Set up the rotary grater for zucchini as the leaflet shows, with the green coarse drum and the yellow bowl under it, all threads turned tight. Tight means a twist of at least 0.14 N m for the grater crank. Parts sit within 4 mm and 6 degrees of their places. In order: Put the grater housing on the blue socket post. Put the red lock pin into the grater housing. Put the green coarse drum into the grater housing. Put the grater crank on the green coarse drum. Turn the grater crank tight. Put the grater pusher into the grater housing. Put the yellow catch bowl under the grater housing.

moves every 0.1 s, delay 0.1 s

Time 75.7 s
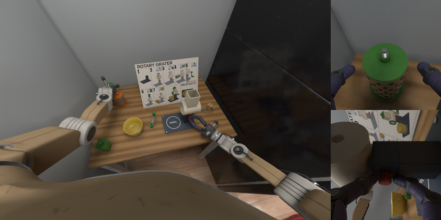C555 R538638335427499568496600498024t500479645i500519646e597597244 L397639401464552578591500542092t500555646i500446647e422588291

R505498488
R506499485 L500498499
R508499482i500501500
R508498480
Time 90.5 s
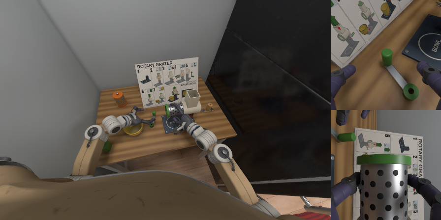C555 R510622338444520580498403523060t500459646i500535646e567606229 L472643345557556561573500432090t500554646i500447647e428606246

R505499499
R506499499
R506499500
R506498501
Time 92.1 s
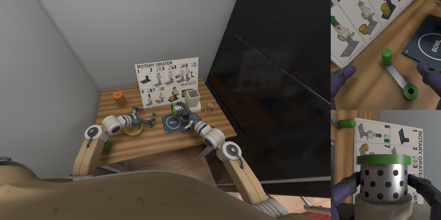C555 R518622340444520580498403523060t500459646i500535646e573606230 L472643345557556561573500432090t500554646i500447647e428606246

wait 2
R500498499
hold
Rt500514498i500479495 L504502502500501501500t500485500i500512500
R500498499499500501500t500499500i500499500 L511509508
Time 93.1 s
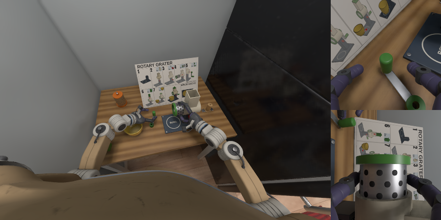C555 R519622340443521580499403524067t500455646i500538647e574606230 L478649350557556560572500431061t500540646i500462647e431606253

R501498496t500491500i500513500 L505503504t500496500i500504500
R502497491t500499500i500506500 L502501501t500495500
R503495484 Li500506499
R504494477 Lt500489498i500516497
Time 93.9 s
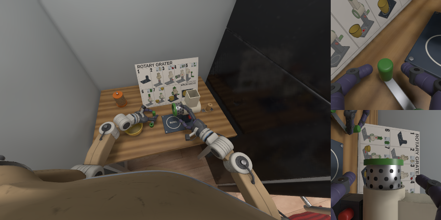C555 R522619328444521580498403524089t500447646i500552647e577606218 L480651352557556560572500431044t500532646i500471646e432605254

hold
hold
hold
R495489498507496490500t500515500i500489500 L500498499501501500500t500488500i500512500
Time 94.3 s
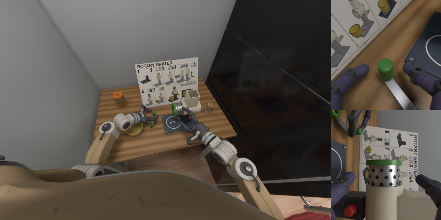C555 R522618325444521580498403524089t500447646i500552647e578605215 L480651352557556560573500431049t500533646i500467647e432605255

R491480498514492479500 L500498499501502501500
R489476500517490474500i500489500 L500499500500501500500t500488500i500513500
R489475501518489473500t500503500i500495500 Lt500488500i500513500
R489476503518488473500t500501500i500495500 L500498499500499499500t500496499i500505498
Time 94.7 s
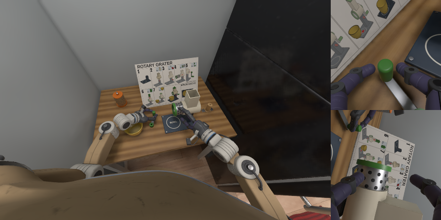C555 R519611325441522578468405503064t500461646i500542647e582605220 L480651353558556559571501430025t500521646i500479647e432605255

R488477504518488473500t500503500i500495500 Lt500488496i500517494
R488479506517488473500t500501500i500499500 Lt500481491i500528486
R488479507517488474500t500508498i500489498 Lt500476488i500534481
R487478508517488473500t500501500i500499500 L500492499i500533482
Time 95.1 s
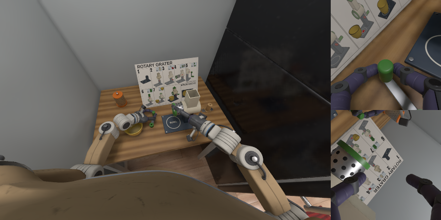C555 R514603327438526574439425475058t500463646i500538647e585604229 L480651352557556560572500431016t500516646i500484646e432605255

R486479509517488473500t500508499i500489499 L500485499i500533482
R485479509517488474500t500497501i500503501 L499475500499499501500
R486481508514490477500 L499466503498497503500
R491487504509493485500 L498456510497490508500
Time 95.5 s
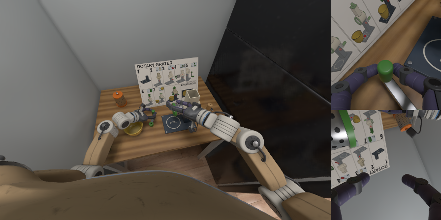C555 R509595331437533570423463448046t500468646i500531646e587600245 L479645352557556560572500431014t500515645i500484646e432605254

R497494501503497494500 L498449516495484513500e514497514
R500498499 L504444517495482513500e505494527
L513442514496484510500e490489543
L519445509498486507500
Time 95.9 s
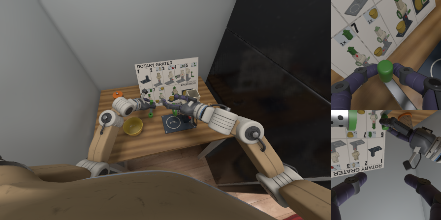C555 R506592332437536569422478441055t500464646i500535647e587597252 L479626359536567565583508446014t500515645i500484646e436604259

L522446507500487506500
L520449503502488505500
L519449499504488504500
L515457496505490502500
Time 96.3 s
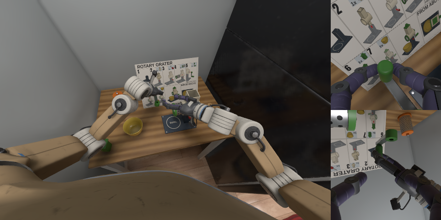C555 R506592332437536569422478441055t500464646i500535647e587597251 L487603362517569570591516462014t500515645i500484646e428593284

L511465496505492501500
L506480497
L502491498501499500500
hold
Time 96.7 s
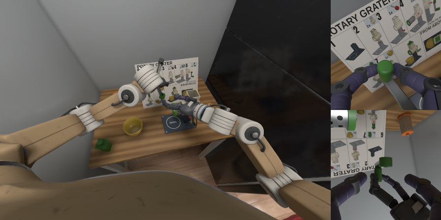C555 R506592332437536569422477441055t500464646i500535647e587598251 L491590361506565576595520475014t500515645i500484646e429581298

hold
R494504505503499500500
R489508511505499499500
R486509514504499499500e483504500
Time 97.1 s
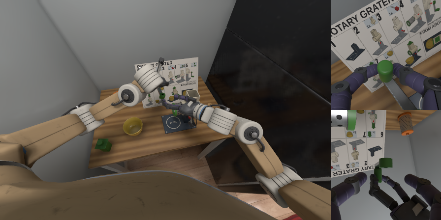C555 R505593333437535569423478440055t500464646i500536647e586598251 L491589361507565576595520475014t500515645i500484646e429581298

R485508514e483502504
R487506512501500500500
R490504509
R493503507
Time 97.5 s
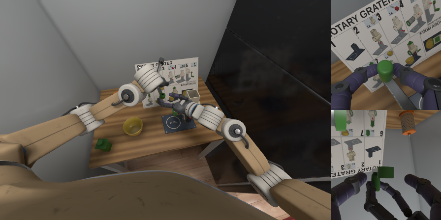C555 R499597339436533570423481439055t500464646i500536647e580599252 L491590361507565576595520475014t500515645i500484646e429581298

R495502505
R497500502
hold
R500499499
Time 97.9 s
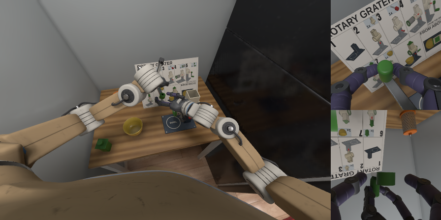C555 R497598342436533570423481439055t500464646i500536647e578598254 L491590361507565576595520475014t500515645i500484646e429581298

hold
R500498499t500506500i500494500
Rt500513500i500488500
Rt500513500i500488500
Rt500513499i500487499
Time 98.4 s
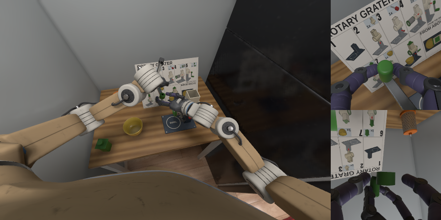C555 R497598342436533570423481439040t500472647i500529647e577598254 L491590361507565576595520475014t500515645i500484646e429581298

Rt500512500i500487500
Rt500504498i500494498
Rt500511496i500484494
Rt500519490i500471485
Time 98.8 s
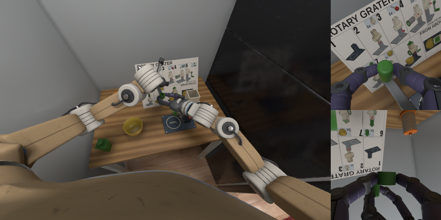C555 R497598342436533570423481439023t500481646i500520647e577598254 L491590361507565576595520475014t500515645i500484646e429581298

Rt500524488i500467482
hold
Rt500524489i500467483
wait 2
Lt500488496i500518493
L500499499500501501500t500501500i500501500
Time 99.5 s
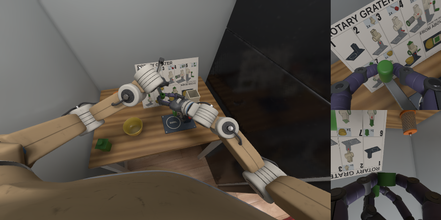C555 R497598342436533570423481439020t500483645i500518646e577598254 L491590361507565576595520475014t500515645i500484646e429581298

Lt500502500i500498500
L500498499500499500500t500504500i500496500
Lt500510500i500489500
Lt500525500i500477500
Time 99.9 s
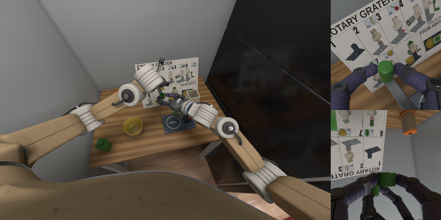C555 R497598342436533570423481439019t500483645i500519646e577598254 L491589361506565576595520475022t500519646i500481646e429581298

Lt500532500i500468500
R500499498 Lt500524500i500475500
R501500493501500502500
R501502487501500503500
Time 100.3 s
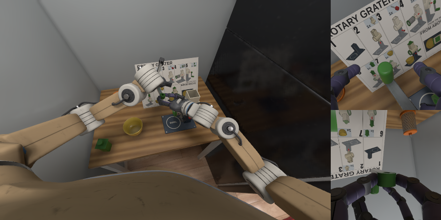C555 R497598342436533570423481439019t500483645i500519646e577598254 L491589361506565576595520475083t500551646i500451647e430581298

R502505480501501505500
R503508474501501507500 L500498497
R507512463501500511500 L500495494
R512515454500501514500 L500491490
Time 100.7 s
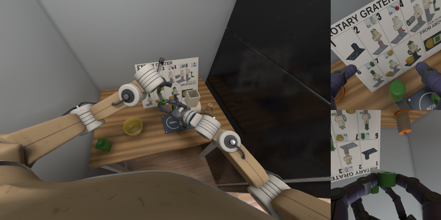C555 R498601333434527571425475439019t500483645i500519646e580602244 L491589360506565576595520475087t500552646i500449647e430581298

R525516451499502515500 L499486483500501500500
R539513456498503516500 L500486478501505501500
R550510465496503515500 L504502481503516503500
R556508473495504514500 L508522486505527506500
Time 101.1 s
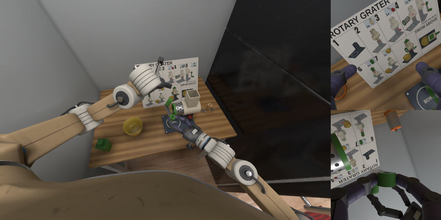C555 R514608312433513573431455444019t500483645i500519646e595601216 L492586353514564576591523465087t500552646i500449647e427583297

R555506480494504513500 L508532490507532507500
R556504484494504512500 L508532492510533506500
R554503489494504512500 L505530494512530506500e541545408
R552504495493504513500 L500530495514525505500e546523425
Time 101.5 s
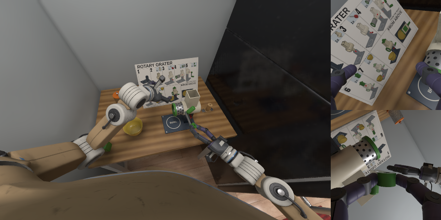C555 R535610306434509575436440451019t500483645i500519646e607593206 L496598350539559571567535435087t500552646i500449647e428599276

R550507504490504515500 L499534494515526505500e516510459
R546510520485505520500 L502537493516528504500e479504488
R536512536481505524500 L505538494518529503500
R519513550480504524500 L507536495520528502500
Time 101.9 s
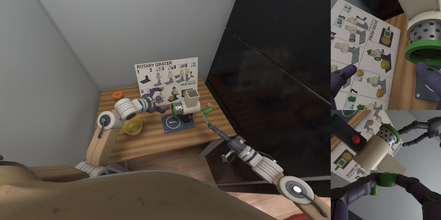C555 R555614311437507578452418469019t500483645i500519646e615587205 L497612348562547563535555425087t500552646i500449647e435605256

R504513557480504523500 L507529496518524501500
R494513561481503522500 L503516497511514500500
R490512556482503520500
R490509549484502517500
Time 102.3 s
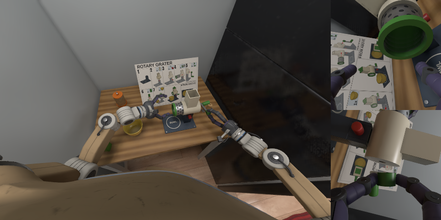C555 R557621338439507579487401499019t500483645i500519646e606596229 L501622346577536553515571431087t500552646i500449647e425605258

R493506534488502511500
R496502517494501505500 L500499499
hold
hold
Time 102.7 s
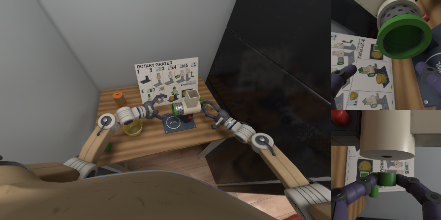C555 R555623347438509578498401510019t500483645i500519646e602596239 L501622346577536553515571431087t500552646i500449647e425604258

hold
hold
hold
L498499499
L498499499
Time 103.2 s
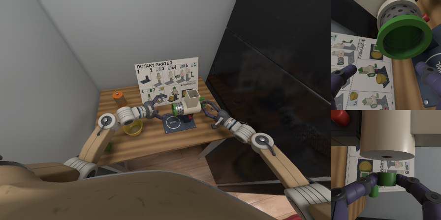C555 R555623347439509578498401510019t500483645i500519646e602596239 L501622346577536553515571431087t500552646i500449647e425605258

hold
hold
L508498501
L517497503500499500500
L522497504
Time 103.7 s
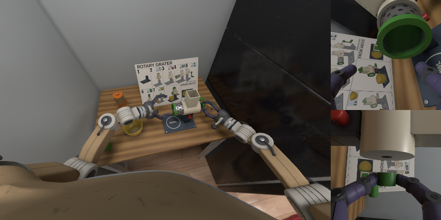C555 R555623347439509578498401510019t500483645i500519646e602596239 L502622346577536553515571431087t500552646i500449647e426604259

L521497504
L518498503
L515498502
L511499501
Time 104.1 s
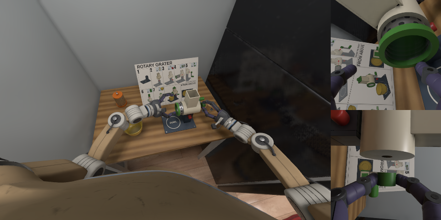C555 R555623347439509578498401510019t500483645i500519646e602596239 L510621348577536553515571431087t500552646i500449647e432604261

L507499501
L506500501
L505500500
L503501500
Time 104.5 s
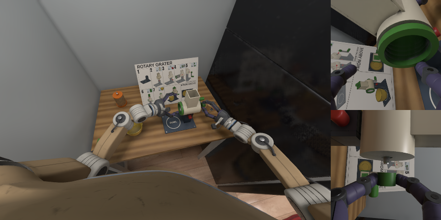C555 R555623347439509578498401510019t500483645i500519646e602596239 L515622349577536553515571431087t500553646i500449647e435604262

L503502500
L500503498
L495502494
L496500491
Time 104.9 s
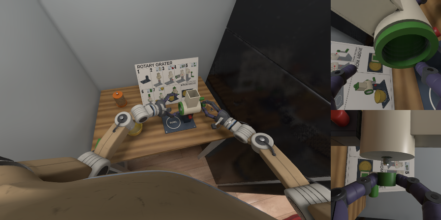C555 R555623347439509578498401510019t500483645i500519646e602596239 L515623349577536553515571431087t500552646i500449647e435604262

L500498489
L503497488
L503497488
L503497488
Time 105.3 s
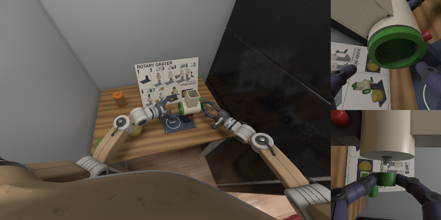C555 R555623347439509578498401510019t500483645i500519646e602596239 L515623345577536553515571431087t500552646i500449647e435605258

L504497489
L506497492
L508498495
hold
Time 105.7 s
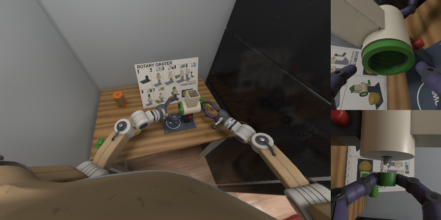C555 R555623347439509578498401510019t500483645i500519646e602596239 L518622341577536553515571431087t500552646i500449647e437605255

hold
L499499499
hold
Lt500492500i500506500
Li500512500
Lt500489500
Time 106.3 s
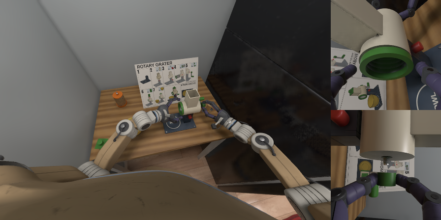C555 R555623347439509578498401510019t500483645i500519646e602596239 L519622341577536553515571431085t500551646i500449647e437605254

Lt500498500i500503500
Lt500493500i500509500
Lt500488499i500517498
Lt500487499i500518498
Lt500484498i500521497
Lt500483498i500521497
hold
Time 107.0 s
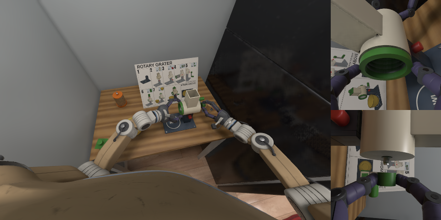C555 R555623347439509578498401510019t500483645i500519646e602596239 L519622341577536553515571431072t500544646i500456647e437605255

Li500522497
hold
R497499499
R496499499500501500500
R495499499
R495498499500501500500
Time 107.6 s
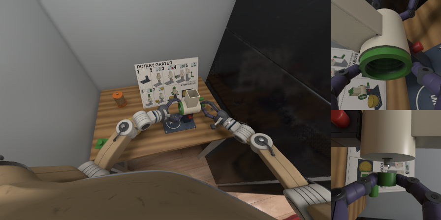C555 R554623347439509579498401510019t500483645i500519646e601596239 L519622341577536553515571431072t500544646i500456647e437605255

R495498498
R495498498
R495499498
R495499498
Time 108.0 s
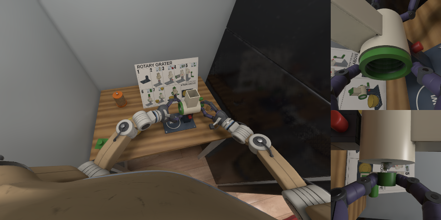C555 R552623347440509579498401510019t500483645i500519646e600597238 L519622341577536553515571431072t500544646i500456647e437605255

R495499498
R495498498
R495498498
R495498498
